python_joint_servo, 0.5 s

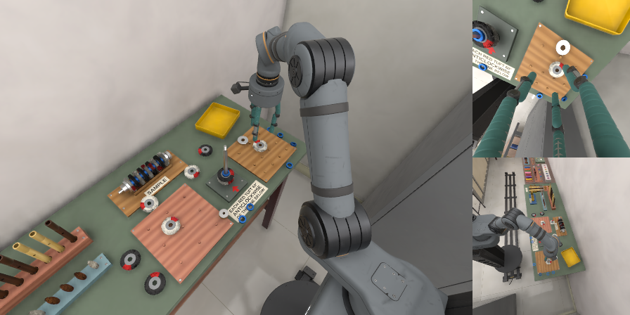R joints 7 29 37 81 -20 73 50, 554 -269 113, -1 1 -100, 96 -28 -1, 67. Torso joints 761. Base. Camera 252 240 726, 37 -47 -80, -77 -64 2
arm.servo_j([0.125, 0.512, 0.647, 1.418, -0.354, 1.281, 0.864])
arm.gripper.move(0.067)
torso.move(0.761)
base.move(0.000, 0.000, 0.000)

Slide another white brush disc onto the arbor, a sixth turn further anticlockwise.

arm.servo_j([0.132, 0.540, 0.791, 1.454, -0.279, 1.050, 0.794])
